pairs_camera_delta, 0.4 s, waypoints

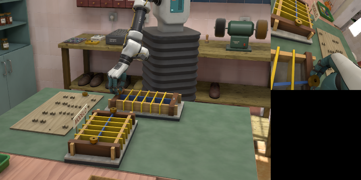R -83 6 1636, 0 94 34, -70 24 -67, 18, tips 8 29 124, 25 61 125, 6 64 125, -10 43 56, -22 42 51. Base. Camera 640, 0 -94 -34

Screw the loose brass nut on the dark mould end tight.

position x=+0 y=+0 z=+0 rotation rx=+0.0 ry=+0.2 rz=+0.1 grip=+12 thumb thumb_x=+1 thumb_y=-9 thumb_z=+0 index index_x=+0 index_y=+9 index_z=+0 middle middle_x=+0 middle_y=+9 middle_z=+0 ring ring_x=+0 ring_y=-1 ring_z=+1 little little_x=+1 little_y=-1 little_z=+1 | base forward=+0 left=+0 turn_left=-0.1
